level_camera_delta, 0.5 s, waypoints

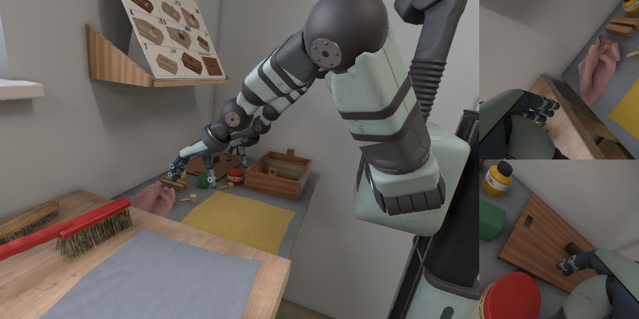R 26 376 1061, 1 100 0, -71 1 71, 81, tips 12 -8 104, 20 86 106, 6 87 105, -8 34 55. L -81 272 610, 0 100 0, 92 0 -38, 81, tips 13 10 103, 18 -89 104, 3 -89 105, -11 -90 102. Base. Camera 1259, 3 32 95, 99 -10 0

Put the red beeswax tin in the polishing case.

R499530475500500500499t500500500i500502500m500500500r500500500 L500500499500500500500 B500500500
